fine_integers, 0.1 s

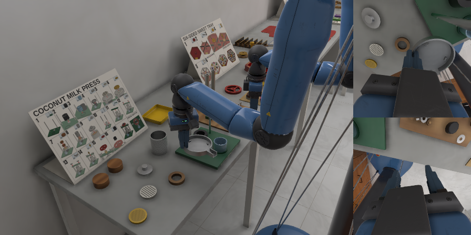R 330 -200 127, 0 0 -100, 40 -91 0, 61. L 428 159 131, 1 3 -100, -70 -71 -3, 4. Base. Camera -89 854 788, 52 -67 -54, -81 -59 -6
33007,-20013,12685,30715,6477,50,6072,42779,15922,13080,-28768,11716,47,383,0,0,0

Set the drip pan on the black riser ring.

33020,-20004,12687,30717,6480,47,6072,41574,11304,15053,-28417,11865,145,0,11,-6,1
